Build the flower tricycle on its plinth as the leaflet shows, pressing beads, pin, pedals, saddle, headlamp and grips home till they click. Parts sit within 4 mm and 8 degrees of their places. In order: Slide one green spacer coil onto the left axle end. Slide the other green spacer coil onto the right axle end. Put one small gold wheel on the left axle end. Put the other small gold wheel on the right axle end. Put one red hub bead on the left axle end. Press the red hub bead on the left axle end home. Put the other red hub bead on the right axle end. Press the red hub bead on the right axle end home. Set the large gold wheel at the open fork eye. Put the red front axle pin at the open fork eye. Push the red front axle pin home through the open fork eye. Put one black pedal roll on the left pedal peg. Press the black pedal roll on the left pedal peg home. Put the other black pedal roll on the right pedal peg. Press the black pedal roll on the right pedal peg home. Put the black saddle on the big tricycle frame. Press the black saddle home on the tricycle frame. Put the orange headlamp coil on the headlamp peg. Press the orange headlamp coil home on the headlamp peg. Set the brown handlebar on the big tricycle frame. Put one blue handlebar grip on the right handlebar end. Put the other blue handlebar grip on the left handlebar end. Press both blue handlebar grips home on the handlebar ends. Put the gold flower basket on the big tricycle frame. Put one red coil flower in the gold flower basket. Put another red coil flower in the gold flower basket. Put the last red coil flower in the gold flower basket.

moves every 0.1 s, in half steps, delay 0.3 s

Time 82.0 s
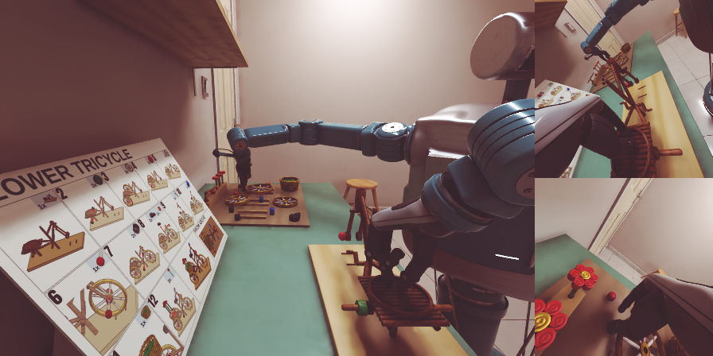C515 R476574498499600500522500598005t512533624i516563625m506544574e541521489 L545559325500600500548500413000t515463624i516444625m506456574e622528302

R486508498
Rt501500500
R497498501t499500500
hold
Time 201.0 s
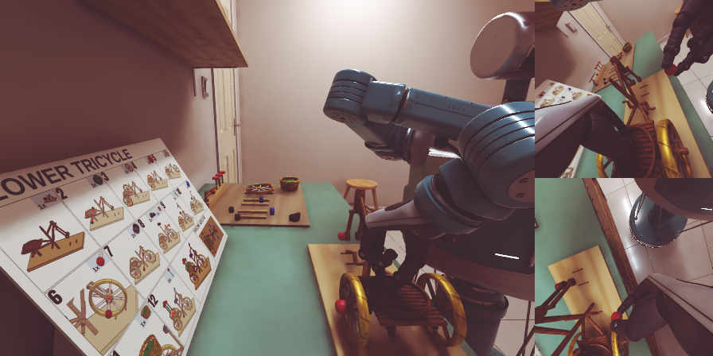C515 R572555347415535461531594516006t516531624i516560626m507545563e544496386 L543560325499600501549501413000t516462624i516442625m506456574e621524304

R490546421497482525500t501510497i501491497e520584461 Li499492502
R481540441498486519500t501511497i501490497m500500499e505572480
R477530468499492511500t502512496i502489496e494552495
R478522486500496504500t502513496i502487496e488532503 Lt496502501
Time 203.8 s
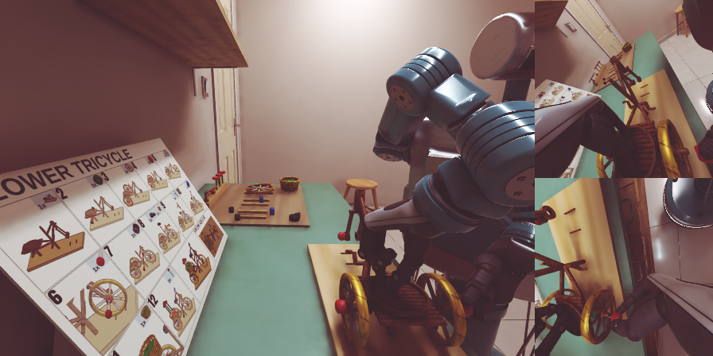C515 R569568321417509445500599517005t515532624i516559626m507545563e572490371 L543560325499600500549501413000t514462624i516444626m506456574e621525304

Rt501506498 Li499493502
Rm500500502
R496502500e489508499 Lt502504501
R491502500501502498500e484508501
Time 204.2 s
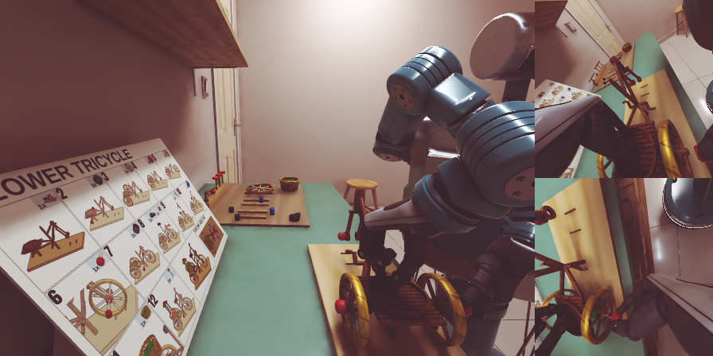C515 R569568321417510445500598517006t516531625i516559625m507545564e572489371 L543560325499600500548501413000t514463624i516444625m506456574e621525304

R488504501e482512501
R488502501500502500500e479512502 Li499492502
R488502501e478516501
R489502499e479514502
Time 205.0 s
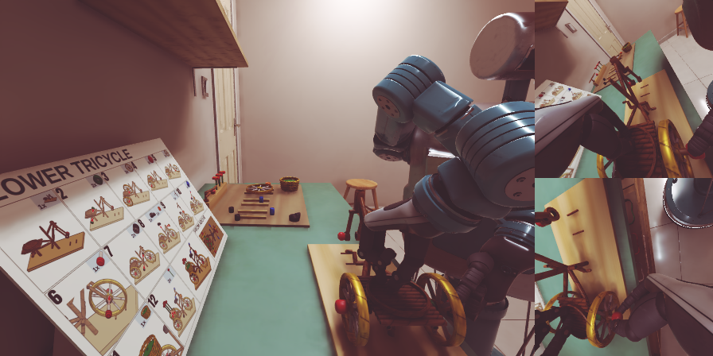C515 R566568322416510446501598518006t516531624i516560625m507545565e566493372 L543560325499600501548501413000t514463624i516445626m506456574e621525304

hold
Li498490502
hold
R496502498e493504501 Lt503502501
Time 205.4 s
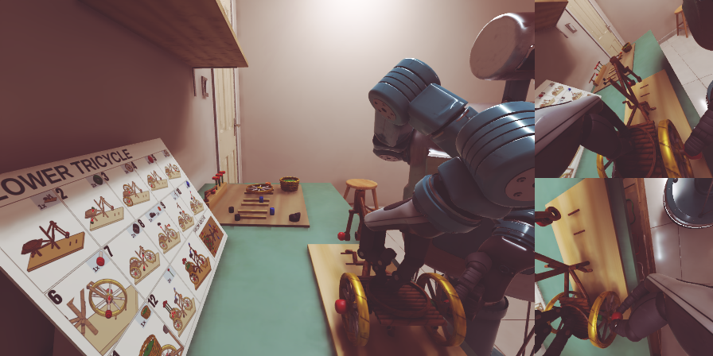C515 R565568322416510447501598517006t516532624i516560625m507545565e564494372 L543560325499600501548501412000t514463624i516445626m506456574e621525304

R495502498e487512500
R492502498e484514501
R490502498e486512502
Re488512501 Lt504503501
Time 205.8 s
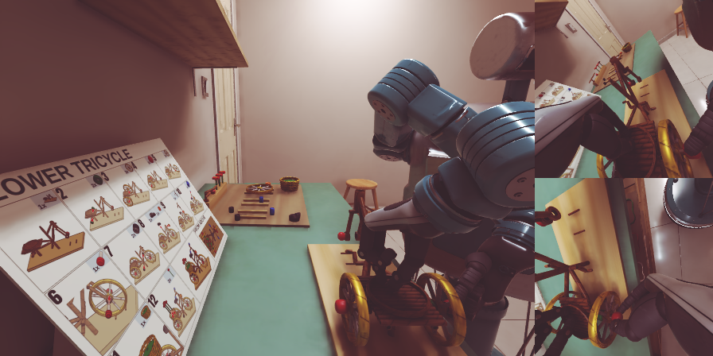C515 R565568322416510446501598517006t516532624i516560625m507545565e564494372 L543560325499600501548501412000t514463624i516444625m506456574e621525304

hold
hold
hold
Rt501504499i501495499
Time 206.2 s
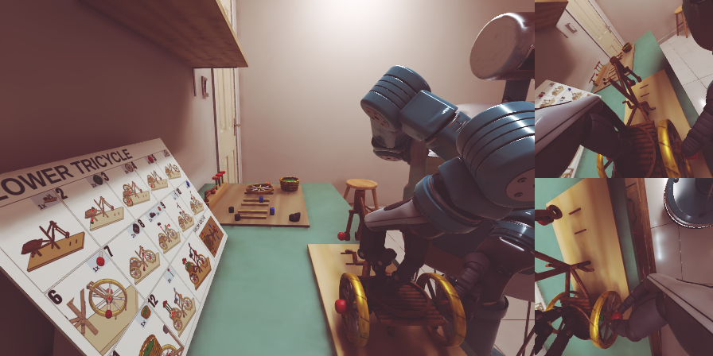C515 R565568322416510446501598518005t516532624i516560625m507545565e560497372 L543560325499600501548501412000t514463624i516444626m506456574e621525304

Rt500502500i500498500 Li498490501
Rt500499500i500501500
Rt500499500 Li498490502
Rt500498500i500502500
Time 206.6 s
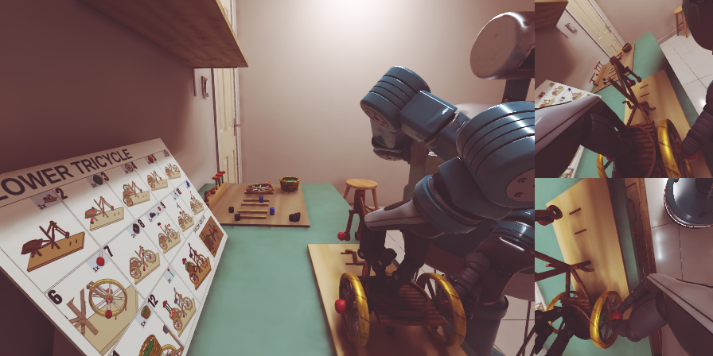C515 R564568322416510447501598517006t516532624i516560625m507545565e560497372 L543560325499600501548501412000t514463624i516444626m506456574e621524304

Rt500498500i500502500
Rt500497500i499503500
Rt500498500i499504500m500500502
Rt500499500m500501503 Li498491502
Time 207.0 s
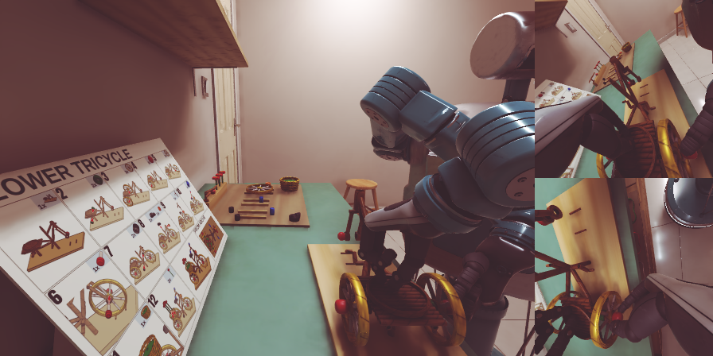C515 R564568322416510447501598517008t516530624i516562626m507545565e560497372 L543560325499600500548501412000t514462624i516443625m506456574e621524304

Ri500502500m499499506
Rm499499505
R503502497m499500503 Lt505503502
R511502496m500500502e500510496 Li499492503
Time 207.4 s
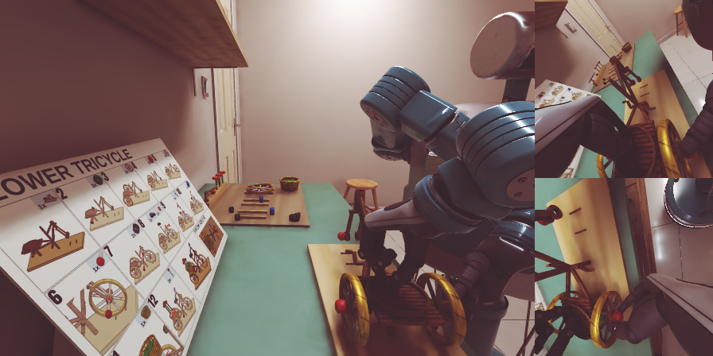C515 R564568322416510447501598517013t515528624i515566626m507545568e560497372 L543560325499600500548501412000t514462624i516443625m506456574e621524304

R515502496m500500502e502518492
R515500496m500500502e499520493 Lt505504501
Rm500500502
Li498491501
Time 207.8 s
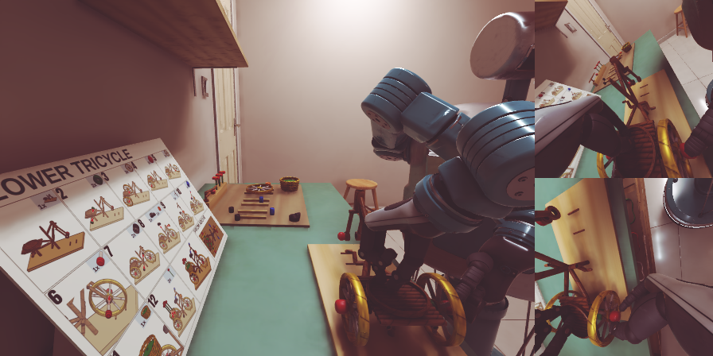C515 R566568321416510447501598518013t515528624i515566626m506544572e561498372 L543560325499600500548501412000t515462625i516444626m506456574e621524304

Lt504504501i498490501
hold
hold
Rt500504500i500494500
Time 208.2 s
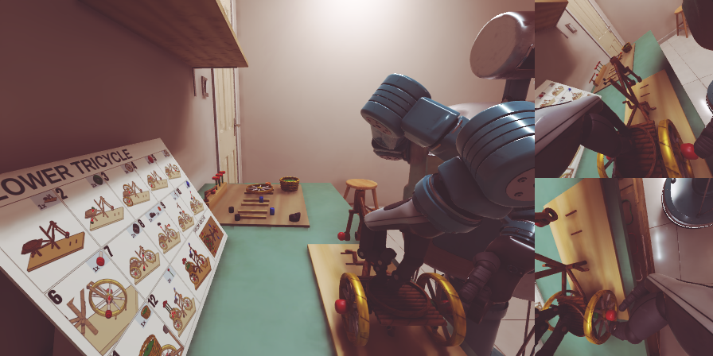C515 R568567321416510447501598517012t515528624i515566626m506544574e560501371 L543560325499600501548501412000t515463625i516444626m506456574e621524304

hold
Rt500504500i501494500
Rt500504500i501494500
Rt500504500i501494500 Lt504505501
Ri500494500
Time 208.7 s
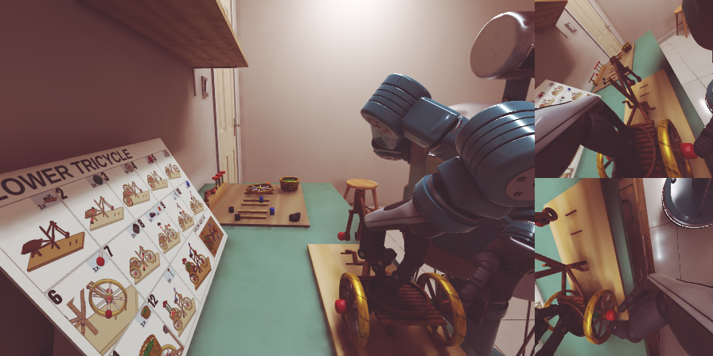C515 R568567321416510447501598517008t515530624i515562626m506544574e560500371 L543560325499600500548501412000t515462624i516443626m506456574e621524304

Rt499504500i500494499
Rt499504500i500495499
Rt500504500
Rt500504500
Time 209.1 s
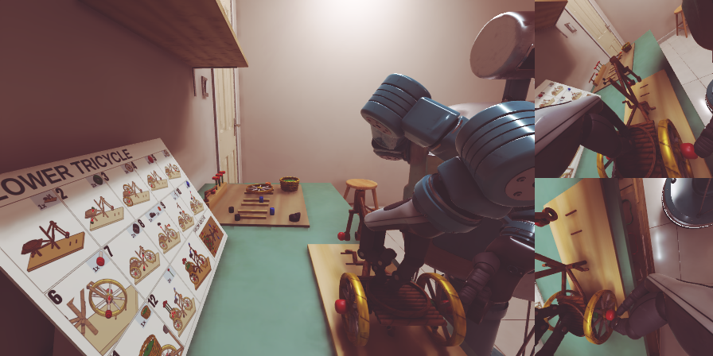C515 R568567321416510447501598517000t516534624i516556626m506544574e560500371 L543560325499600500548501412000t515463624i516444625m506456574e621524304

Rt500504500i500498500
R495502498t500505500e493506501
R492502498501500498500t501506498i501493498e483514503 Le502510495
R487502499500502496500t501510496i502489496m500500497e477516507 L502534496
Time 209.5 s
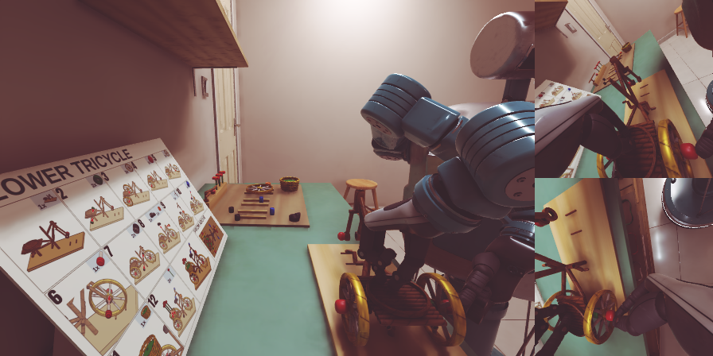C515 R568567321416510447501598517000t515539624i516552625m506544574e560500371 L543560325499600500548501412000t515463624i516444625m506456574e621524304

R484502497499502493500t501508497i502491497e473516510 L503534497
R481500498499502493500t502517494i503482493m500500497e473514512 L506534496
R477500498500502496500t503525489i505473487m500500497e475516511 L508534497
R477500498i505472486m500500497e478514510
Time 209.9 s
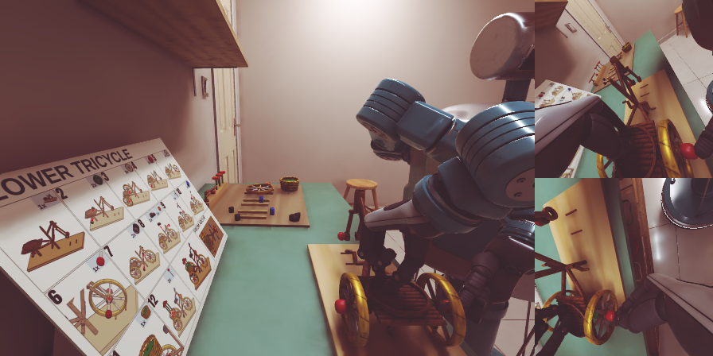C515 R568568321416512447503598517000t515541624i517552626m506544573e557503372 L543560325498600500548501412000t515462624i516443625m506456574e621524303

R477500498m500500497e483510508 L504534500i499494501
R477500496t505524489m500500497 Lt501503501i499495501
Rm500500497 Li499496501
Rm500500497 Lt500503501i499497501
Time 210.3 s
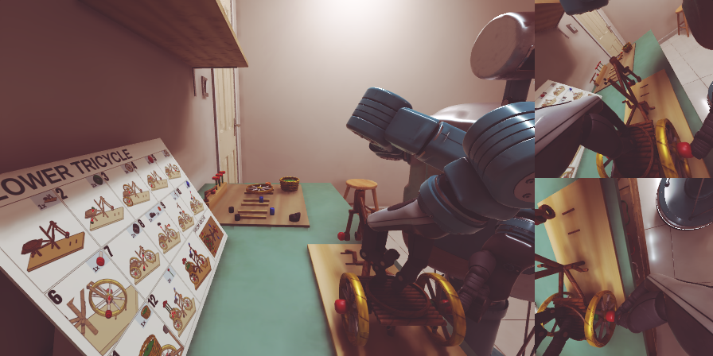C515 R567568321417515447507598517000t513543624i517550625m506544569e553507373 L543560325498600501549502413000t517463624i516441626m506456574e622524302

Rm500500497
Ri505474487 Lt499503501i499498501
R484500497500502504500t505516493i504482492m500500501 L503534499
R490500498499502506500t503499498i500500498m500500506e499512497 L503534497i500499501
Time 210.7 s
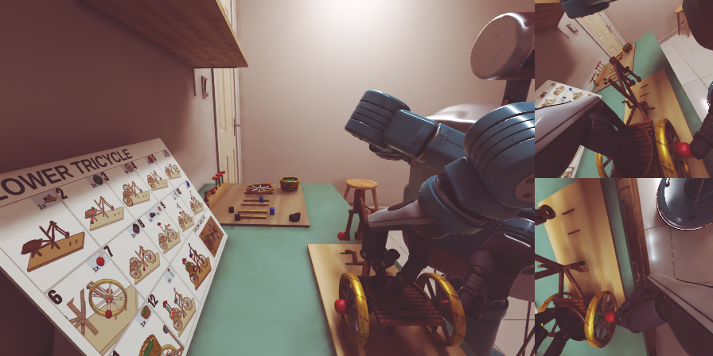C515 R567568321417515446507598517000t513543624i517550625m506544566e553507373 L543560325498600501549502413000t517463624i516441626m506456574e622524302

R495500496500502509500t502486501i498516501m500501508e503520493 L502534496t498502501
R502502496500500509500t502485501i498519501m500500506e507524490 L499534497t498502500i500499500
Ri499516500m500500505 Lt497501500
R501504498i500506499m500499503e496518498 Li500499500
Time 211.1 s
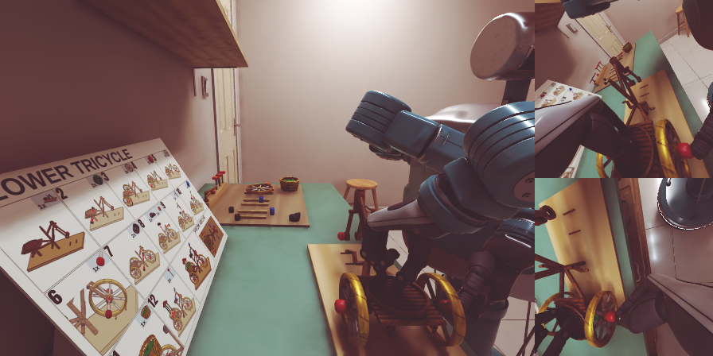C515 R567568321417514447505598517000t513542623i516552626m506544566e553508373 L543559325498600501549502413000t517463625i516442626m506456574e622524302

Ri500500499e493516501 L500534496t496500500
R498502499t500499500i500498500e493516501
Re496518500 Lt495499500
Re496520500 Li500500499
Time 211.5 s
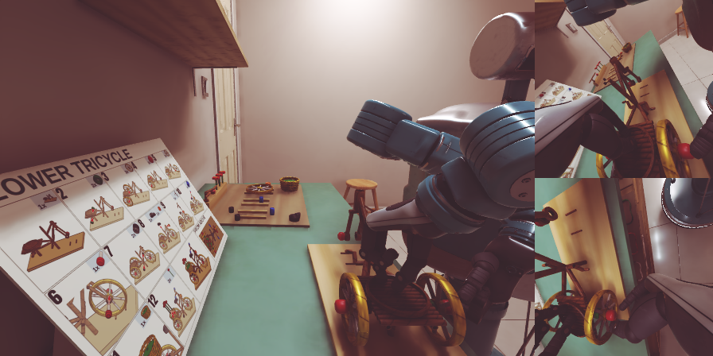C515 R568568321416510447501598517013t515528624i515569625m506544574e554511372 L543560325499600501549501413000t517464625i516442626m506456574e622524303

R494502499 L502534496t494499500i500501500
R486504498e486516507 L504534495t494499499
R479504497e482520510 L504534495t494500499i500502500
R477504498e482518511 L506534496
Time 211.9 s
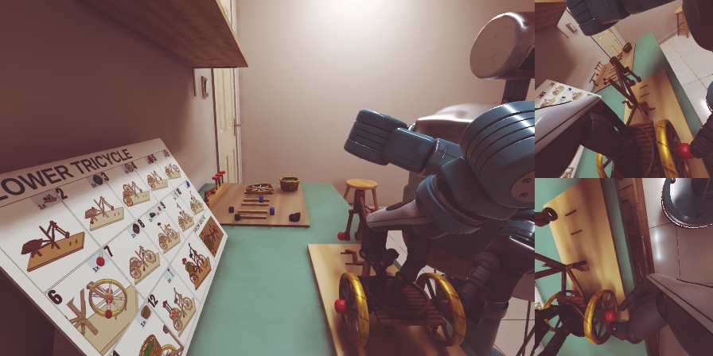C515 R568568321416511447501598517013t515527624i515567625m506543574e552516372 L543560325499600501549501413000t517463625i516442626m506456574e622524303

R485502500e488508508 L507534494
R494502499
Lt502500501
Lt503500501
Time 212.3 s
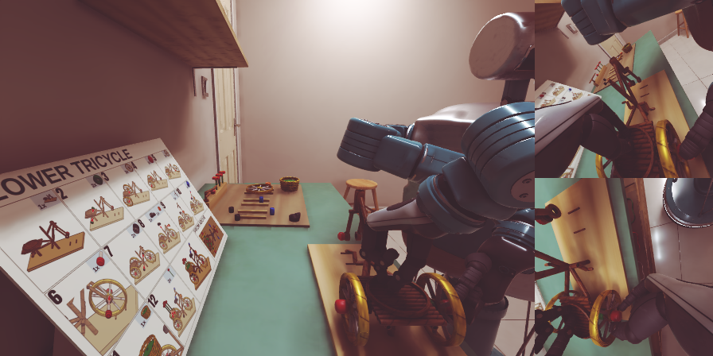C515 R564568321416511447501598517013t515527624i515567625m506543574e549519374 L543560325498600501549502413000t511463624i516443626m506456574e622524302

Lt504500501i500501500
Li500502499
Lt505501500
Lt505502500
Lt506502500
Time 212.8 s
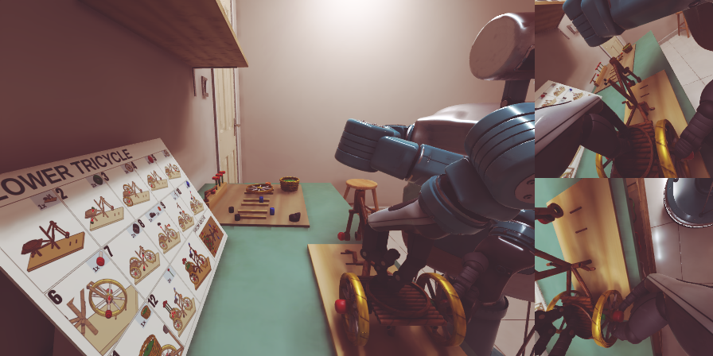C515 R564568321416510447501598517013t515527624i515567625m506543574e549519374 L544560325498600501549502413000t512461624i516442626m506456574e623524301

Lt506502501i501503499
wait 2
Rt500505500i500495500 Li501504500
hold
Ri500495500 Lt504503502i501505500
Rt500504500i500495500 Lt503503501
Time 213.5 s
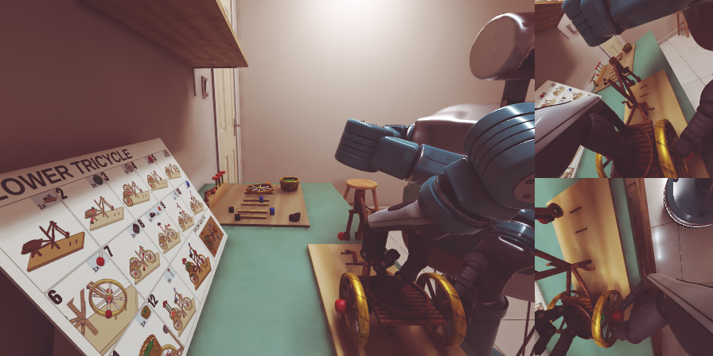C515 R564568321416510447501598517013t515527624i515567625m506543574e549519374 L544560325498600501549502413000t515461624i516442625m506456574e623524302

Rt500499500i501495500 L507534494t502503501
R499502497t500505498i501494498m500500499 Li501504499
Rt501512496i502489496m500500497 Li501504498
Rt501518494i502484493
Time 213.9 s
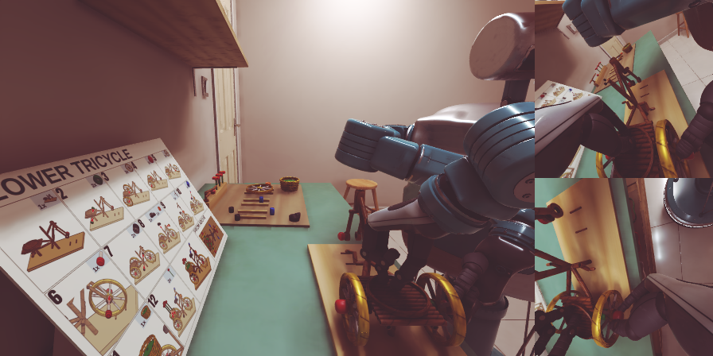C515 R564568321416510447501598517006t515532625i515562626m506543574e549519374 L543559325498600501549502413000t516462625i516443626m506456574e622524302

R501502498m500500497 Lt501504501
R503502497t501517494i503483493m500500497e501512498
R505502498t501518494i503482493m500500497e501518498 Li500501500
R507502499m500500497e501520498 Lt502507502
Rm500500497e503516497 Li500499500
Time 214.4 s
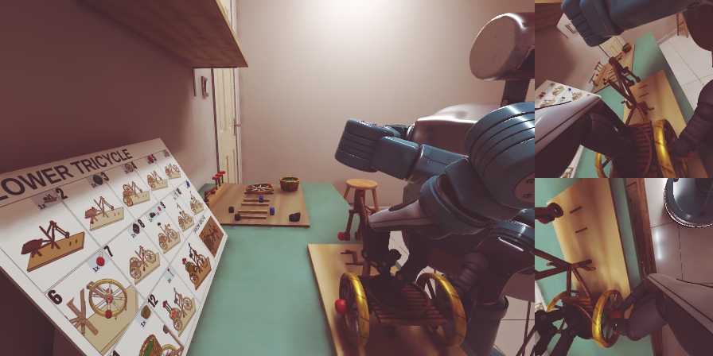C515 R564568321416510447501598517003t516534624i516560625m506544571e549519374 L544560325499600501549501413000t515460624i516446625m506456574e623524301

R507502499m500500497 Lt502508502
hold
Rm500500497 Lt502509502i500498500
Li499498501
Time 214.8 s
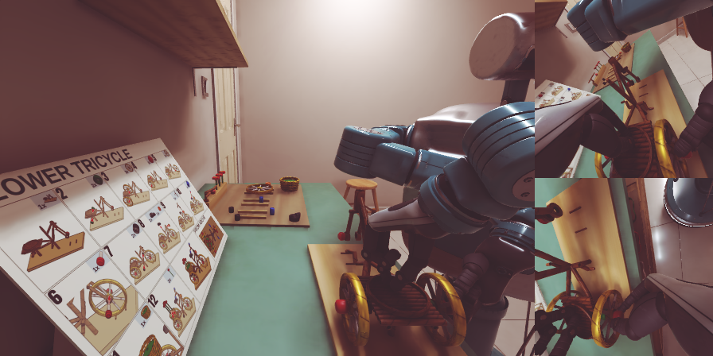C515 R564568321416510447501598517003t516534624i516560625m507544568e548522374 L544560325499600500549501413000t515460624i516446625m506456574e622524302

Rt500514495i502486495 Lt501510503
Rt500505498i501494498m500500501 Li499497502
Rt500499500i500501500 Lt501510503
Rt500499500i500501500 Lt501511503
Rt500499500i500501500m500500501 Li499495501
Rt500498500i500502500 Lt502512502i499494501
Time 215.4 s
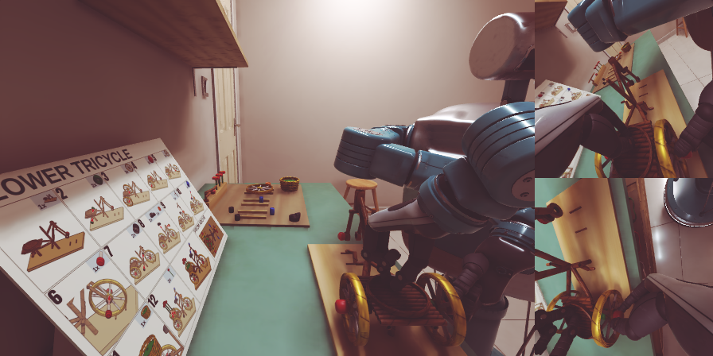C515 R564568321416510447501598517004t517533624i516560625m507544564e548522374 L544560325499600500548501413000t515461624i516446625m506456574e622524302

Rt500496500i500504500 Lt502512503
Li499493502
Rm500500502 Lt502513503
Rt499498500m500498504 Li499493502
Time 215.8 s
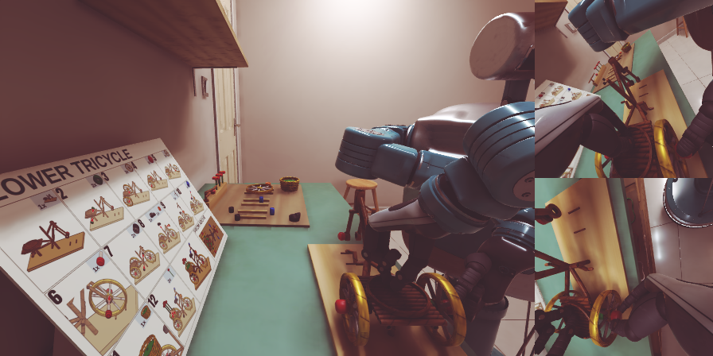C515 R565568321416510447501598517007t517531624i516563625m507544566e549522374 L544560325499600500549501413000t515460624i516446625m506456574e623524302

Rm500498504 Lt501514503i498492502
R504500500i500501500m500499504
R510500502e503514497 Lt501514503i498491502
R519498506m500500502 Lt501515503i498490502
